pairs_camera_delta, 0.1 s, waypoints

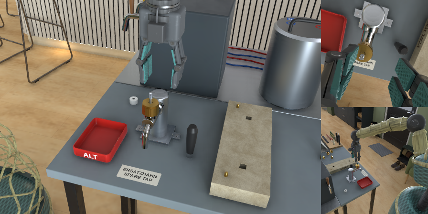R 2 -72 719, -2 81 59, 96 18 -22, 56. Camera 595, 3 -81 -59

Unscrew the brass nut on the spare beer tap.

position x=-23 y=+56 z=+44 rotation rx=-1.6 ry=+50.3 rz=+37.1 grip=-1
